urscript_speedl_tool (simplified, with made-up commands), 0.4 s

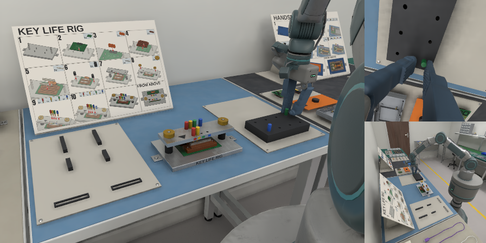R 332 358 800, 0 100 0, -47 0 88, 20. Base. Camera 396, 1 45 89, 100 -2 0

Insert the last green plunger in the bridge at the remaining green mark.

speedl(in_tool([-0.001, -0.002, 0.001, 0.00, 0.00, 0.00]), a=5)
rq_move(233)
set_base([0.000, 0.000, 0.000])
